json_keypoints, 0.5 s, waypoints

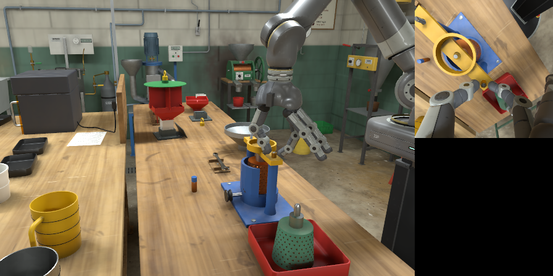R 523 -33 203, 0 0 -100, -60 80 0, 17, tips 0 -21 176, 30 124 157, 0 19 178, -30 124 157. Camera 982 648 486, -35 -89 -30, -93 37 0
{"arm": {"points": [522.9, -33.4, 323.0, 534.5, -48.1, 203.0, 512.3, -18.3, 203.0], "thumb": [0.0, -21.2, 175.8], "index": [30.3, 124.4, 157.1], "middle": [0.0, 19.2, 177.7], "ring": [-30.3, 124.5, 156.8]}}

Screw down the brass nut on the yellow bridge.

{"arm": {"points": [522.4, -33.3, 319.8, 534.2, -42.4, 199.8, 511.6, -23.4, 199.8], "thumb": [0.0, -19.8, 175.9], "index": [30.3, 124.1, 157.3], "middle": [0.0, 12.1, 177.8], "ring": [-30.3, 124.0, 157.4]}}
